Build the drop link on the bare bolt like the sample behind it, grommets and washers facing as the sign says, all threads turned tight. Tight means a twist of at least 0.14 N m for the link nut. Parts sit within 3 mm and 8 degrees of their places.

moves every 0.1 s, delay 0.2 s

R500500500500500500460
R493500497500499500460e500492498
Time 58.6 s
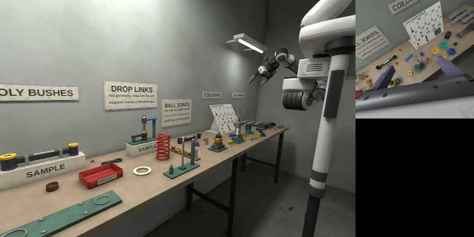C509 R634480548473565571593500536110e724494507

R483500492499497500460e497483500
R469500485499495499500
R456501480498494499500
R449501477498492499460
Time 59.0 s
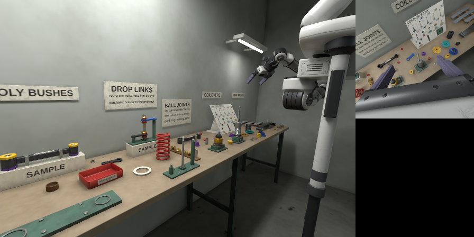C509 R627480544470566569592500539096e722487509

R447500476498492500463
R447501475498492500500
R447501475498492499500
R447500475498491499500e451474529
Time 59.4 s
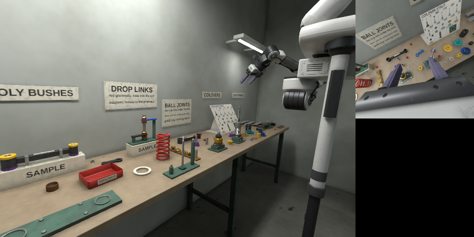C509 R605481533464568564587500549055e709472518

R447500475498491499500e441486538
R447501476498491499500e439488534
R448503476499492499500e437489528
R448505475499492499500e438491522
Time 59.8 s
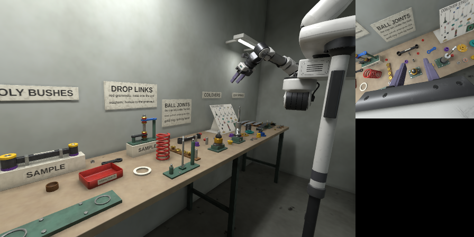C509 R583481522458571557580500559045e685462531

R448509475498492499500e436497520
R449513476498492499500e438500515
R450517477499492500500e438508514
R452522477499492499500e444509509
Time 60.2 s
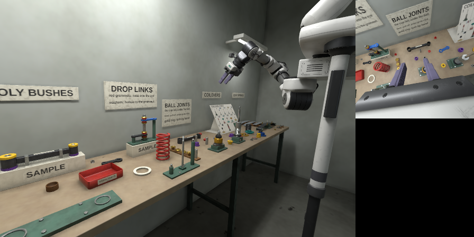C509 R565484512454573551574500567045e664460536

R454526478499492499500e445515507
R457531480499493499500e448521506
R460537481498494499500e454520503
R464541483498494500500e463516499
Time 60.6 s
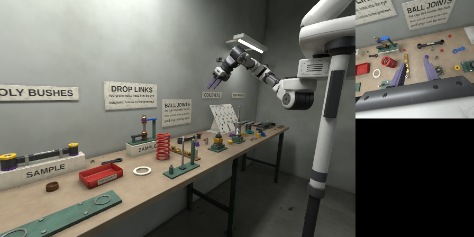C509 R543495500450575544566499575045e633466539

R468544485499494500500e469516499
R473548487499495500500e472520500
R477551489499496500500
R481553491499497500500
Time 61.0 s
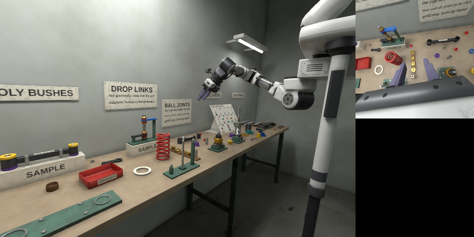C509 R530511493448576540560500580045e622471539

R484554493500497499500
R488555494
R491556495499498500500
R493556496e487525500
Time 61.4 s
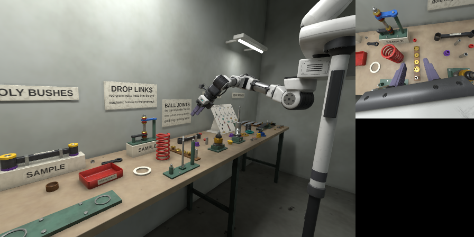C509 R523534489447576537557499582045e611480538

R495556497e487520498
R498554498e489521498
R500551499
R500540500
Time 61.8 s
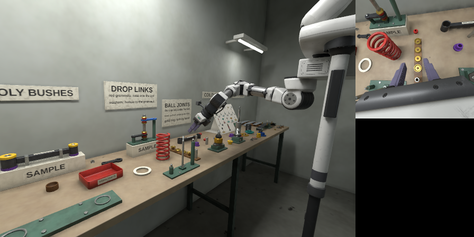C509 R520558488447577536556500583045e605490537

R500526500
R500514500
R500506500
R500502500
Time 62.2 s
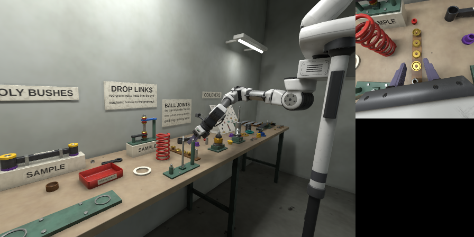C509 R520573488447576536556500583045e602501537

hold
hold
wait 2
R498507501500499500500
R495515502
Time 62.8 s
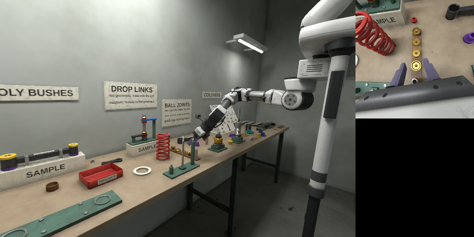C509 R520574488447577536556500583045e602501537

R494522503
R495524502
R497522501
R499518500e496509497
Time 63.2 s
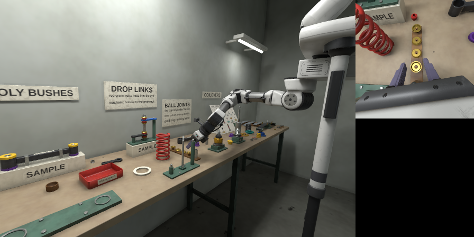C509 R518582489446577536555500583045e600506536

R500513500
R500509500
R500506500
hold
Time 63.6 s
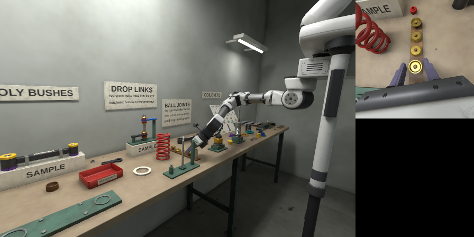C509 R517588488446577536555500583045e599509535

hold
R500499500500500500460
R500500500500500500460
R500500500500500500460
hold
R500500500500500500461
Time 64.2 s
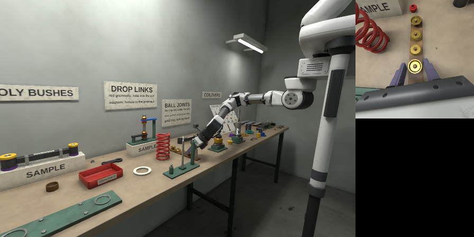C509 R517588489446577535555500583045e599510535

hold
hold
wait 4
R500489500
R500477500
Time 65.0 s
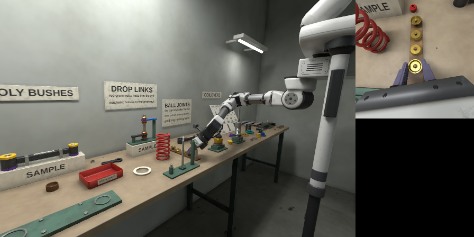C509 R517588489446577535555500583033e599510535

R500463499
R500453498
R499447495e502466499
R499447493e500464496
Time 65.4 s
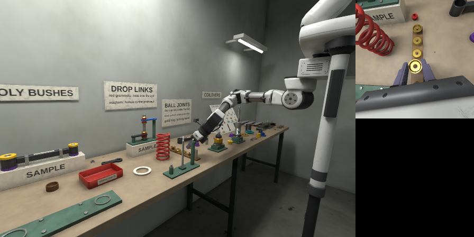C509 R517574488446577535555500583033e601502536

R499448488e498468494
R499449483500501500500e494474492
R499454475e487478487
R498461467500501499500
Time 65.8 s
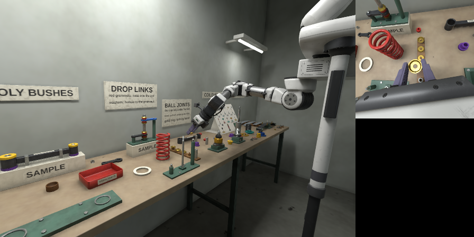C509 R517552483446577536556500583033e601488534

R498473459500502499500
R497484452500502500500
R497494449501502501500
R498500448500502500500
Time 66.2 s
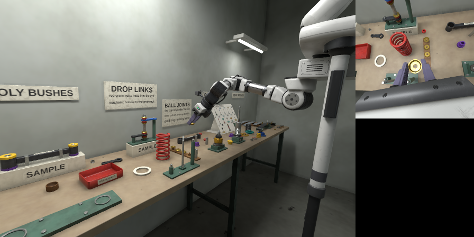C509 R517539466448577537557500582033e590482524

R498506451500502500500
R498510458500502500500
R499511473
R500511487
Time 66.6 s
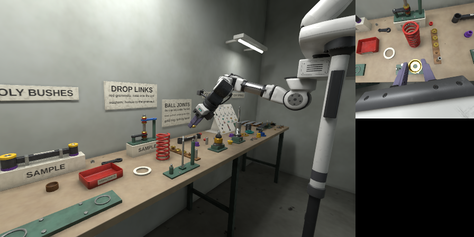C509 R517541446449577539560500580033e576484508

R500508496
hold
R499501500
hold
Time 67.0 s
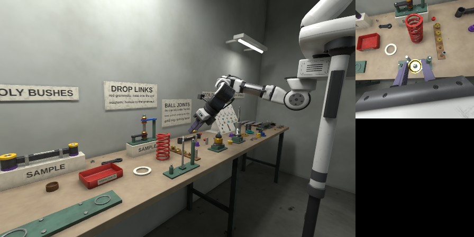C509 R517544442449577539560500580033e573485505

R500500500
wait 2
R490502502
R479505503
R474506504
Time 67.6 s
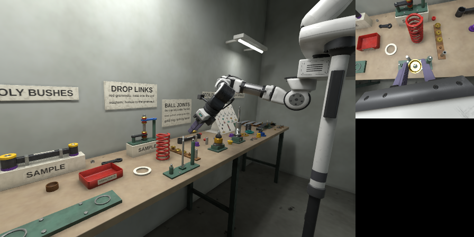C509 R516545443449577539560500580033e573486505

R477505503
R485505502
R493505501
R498505500
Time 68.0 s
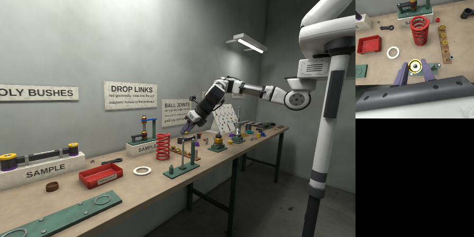C509 R507547443449577539560500580033e572487504

R500506500
R500507500
R500508500
R500505500
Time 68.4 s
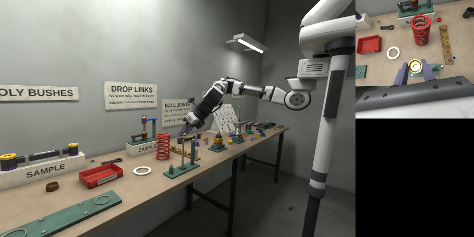C509 R506550443449577539560500580033e571489503

hold
hold
R500509500
R500519500
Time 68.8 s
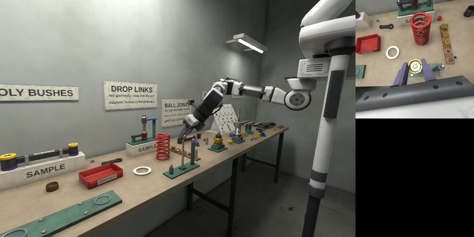C509 R506551443449577539560500580033e571490503

R500531500
R500538500
R501543499
R501543499
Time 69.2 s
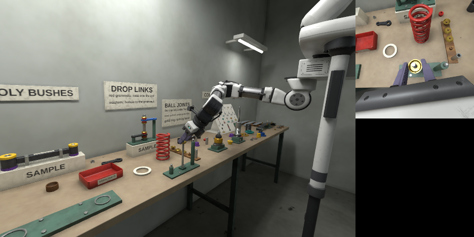C509 R506563444449577539560500580033e569496502

R500542500
R500538500
R500529500
R500521499e498508496
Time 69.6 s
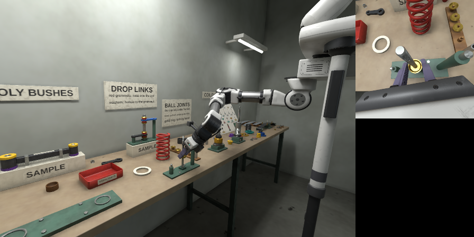C509 R506580444449577539560500580033e568506500

R500514500
R500509500
R501505500
hold
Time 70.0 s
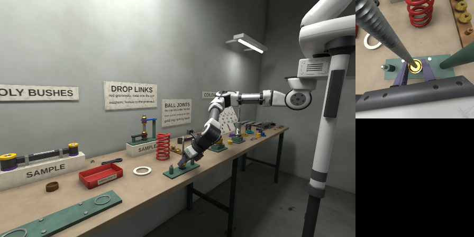C509 R506587443449577539560500580033e567509499

hold
R500501500500500499512
hold
hold
hold
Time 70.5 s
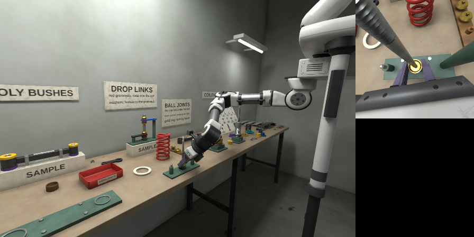C509 R506587443449577539560500580033e567509499

hold
hold
R500494500
R500483500
R500469500
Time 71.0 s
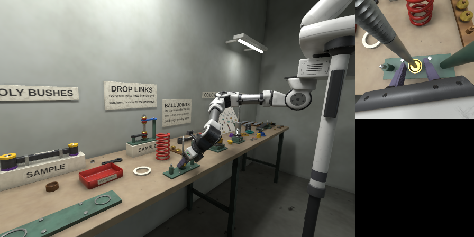C509 R506587443449577539560499580045e567509499

R500456501
R498448504500499501500
R497445508500497501500
R495448515500495500497
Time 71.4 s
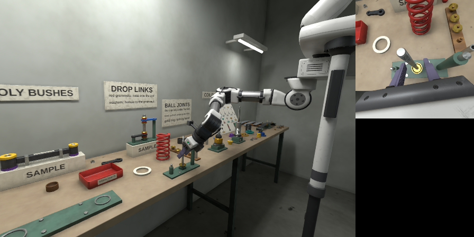C509 R506570444448577538559500580045e569500502

R492451521500492500500
R489458529500488500500
R487466537500485500500
R485476543500483500500
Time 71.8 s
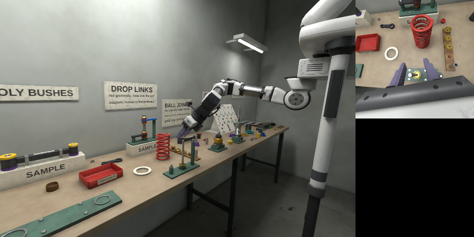C509 R503551450445576533552500586045e574490509

R483485546500482500500
R483492548500481500500e538499531
R483497548500481500500
R484499548500481500500
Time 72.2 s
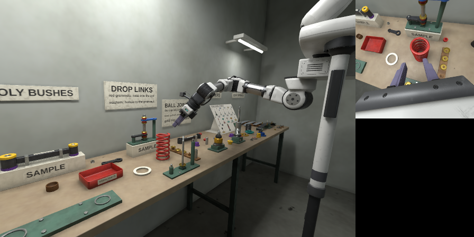C509 R495542471438577517526500597042e592485527

R484500548500481500500
R484501548500481500500
R484502548500480501500
R485506548500480501500
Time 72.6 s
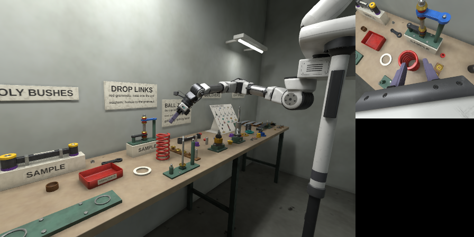C509 R488541489436577501502500600042e601488535

R485511548500481500500
R485519544500482500500
R487529540500484500500
R490539532501486501500
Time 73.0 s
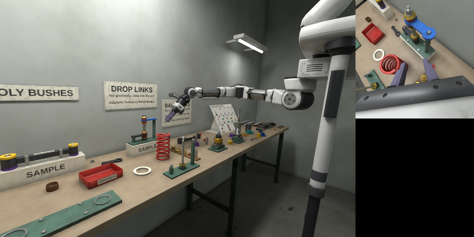C509 R480546511439577481472501596042e605501539

R493547524501489501500
R495549516501493500500
R497548509
R499540504500499500500
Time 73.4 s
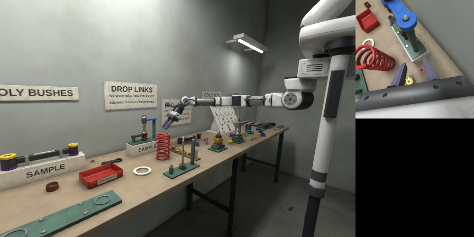C509 R476562521442576472457501590042e602513536

R500527501
R500514500
R500506500
R500502500
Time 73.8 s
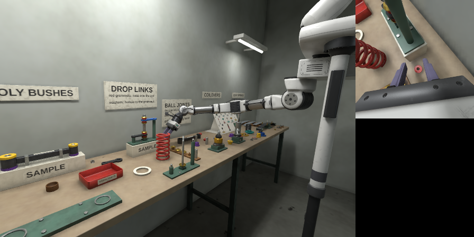C509 R476577523443576471456501590042e600522533

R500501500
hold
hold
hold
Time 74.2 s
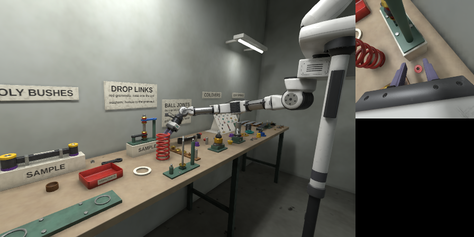C509 R476578523442577471456501590042e600523533

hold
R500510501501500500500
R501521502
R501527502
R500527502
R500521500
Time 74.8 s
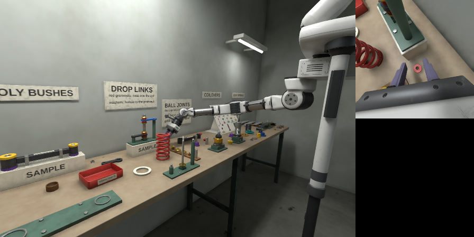C509 R476583523442577472456500590042e599527532

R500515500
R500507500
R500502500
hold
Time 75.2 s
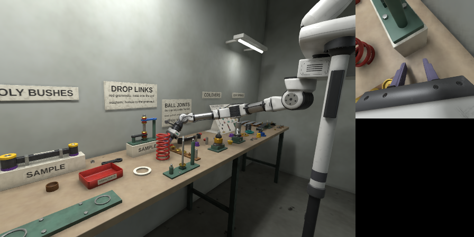C509 R476591523442577472456500590042e598530530

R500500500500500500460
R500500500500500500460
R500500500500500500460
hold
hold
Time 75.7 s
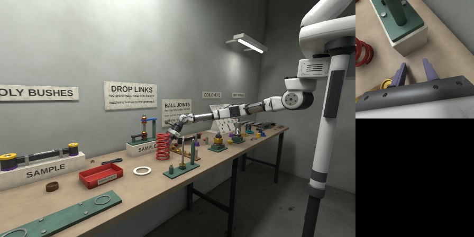C509 R476592523442577472456500590042e598530530

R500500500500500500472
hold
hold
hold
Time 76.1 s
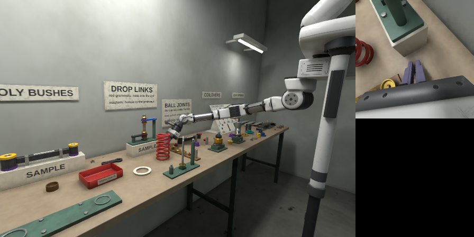C509 R476592523442577472456500590000e598530530

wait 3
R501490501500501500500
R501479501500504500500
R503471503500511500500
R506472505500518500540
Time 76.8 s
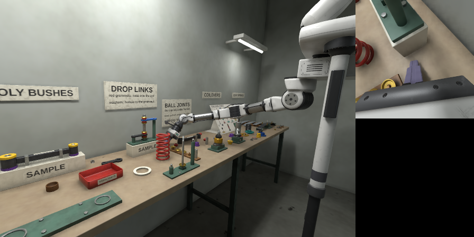C509 R476589524442577473457500590000e600528532

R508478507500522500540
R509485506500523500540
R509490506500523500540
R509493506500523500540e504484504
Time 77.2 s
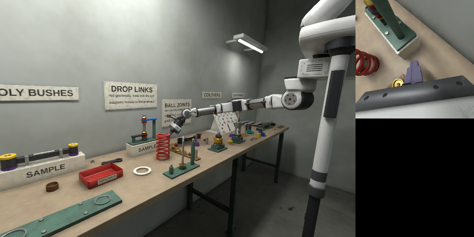C509 R478579526437577486478499597000e604519537

R509496506500523500529e503493502
R509497507499524501500e502498501
R509498507499524501500e500497500
R510498507500523500500e495498498
